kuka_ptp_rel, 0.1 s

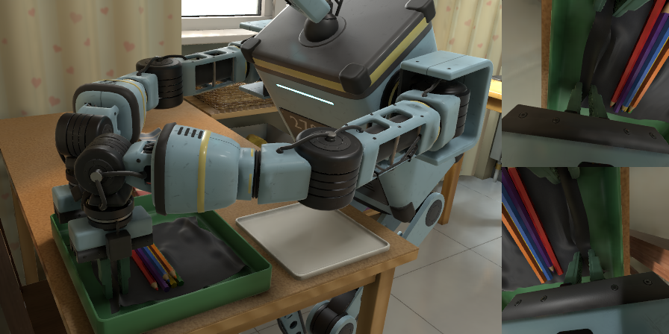R joints 122 -4 -91 41 89 -87 -38, 655 -4 17, 1 1 -100, 99 -12 1, 14. L joints 119 11 -83 51 82 -91 -58, 671 115 17, 0 0 -100, -99 12 0, 14. Torso joints 278. Base. Camera 919 730 506, -58 -71 -40, -78 62 5

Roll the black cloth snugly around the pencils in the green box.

R: PTP_REL {A1 -0.04, A2 0.07, A3 -0.02, A4 0.20, A5 -0.05, A6 0.05, A7 0.10}
L: PTP_REL {A1 -0.02, A2 0.16, A3 0.02, A4 0.23, A5 -0.07, A6 0.13, A7 0.07}
L: GRIP(13.6)
